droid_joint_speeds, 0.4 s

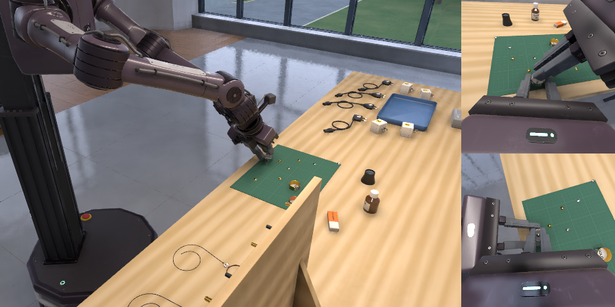R joints 82 53 -103 78 -34 8 -102, 653 -260 42, 46 38 -81, 64 -77 0, 8. L joints 50 -12 -63 38 -17 -10 -142, 649 -249 20, 52 -69 -50, -80 -60 0, 29. Torso joints 725. Camera 451 -1196 602, 8 85 -52, 100 -9 1

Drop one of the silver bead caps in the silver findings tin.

[-0.01, 0.01, 0.01, 0.02, 0.02, -0.01, 0.01, 0.87, 0.00, 0.00, 0.00, 0.00, 0.00, 0.00, 0.00, 0.76, 0.000]
